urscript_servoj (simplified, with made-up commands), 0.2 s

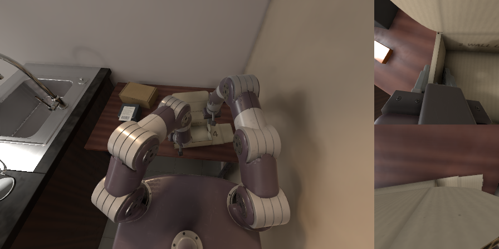R joints -10 56 10 83 0 25 -1, 531 -109 866, 9 2 -100, 19 -98 0, 0. L joints -29 44 50 82 70 -36 -38, 447 113 808, 50 36 -79, 16 -93 -33, 36. Torso joints 759. Base. Head 3 57. Camera 8 0 1622, 54 3 -84, 5 -100 0
right: servoj([-0.1720, 0.9808, 0.1704, 1.4543, -0.0016, 0.4445, -0.0129])
right: rq_move(255)
left: servoj([-0.5069, 0.7599, 0.8777, 1.4388, 1.2148, -0.6339, -0.6590])
left: rq_move(158)
set_torso([0.759])
set_base([0.000, 0.000, 0.0000])
set_head([0.0524, 0.9952])

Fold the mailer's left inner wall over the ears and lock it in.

right: servoj([-0.1694, 0.9688, 0.1640, 1.4558, 0.0028, 0.4693, -0.0169])
left: servoj([-0.3907, 0.6411, 1.0516, 1.3713, 0.8466, -0.4874, -0.3452])
left: rq_move(220)
set_torso([0.758])
set_base([0.000, 0.000, -0.0003])
